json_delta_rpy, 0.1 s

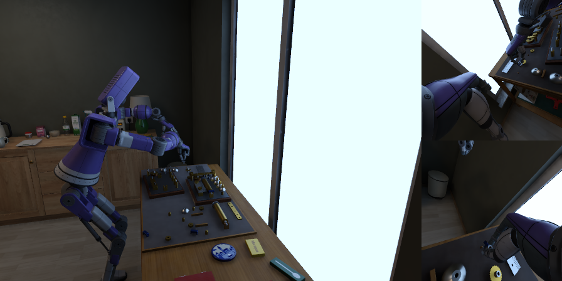R 556 186 97, 1 0 -100, 79 61 1, 1, tips 15 35 124, 16 58 125, 7 44 66, -10 41 59. L 473 432 208, 1 0 -100, -87 50 0, 96, tips 15 12 123, 21 -106 124, 4 -106 125, -13 -107 122. Base. Camera 294 -1657 748, 24 93 -27, 97 -25 0

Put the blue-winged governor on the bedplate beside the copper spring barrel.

{"right": {"position": {"x": -15.9, "y": -12.3, "z": 8.5}, "rotation": {"roll": 0.1, "pitch": -0.3, "yaw": 0.9}, "grip": 0.00, "thumb": {"thumb_x": 0.0, "thumb_y": 1.0, "thumb_z": 0.0}, "index": {"index_x": 0.0, "index_y": -1.0, "index_z": 0.0}}}
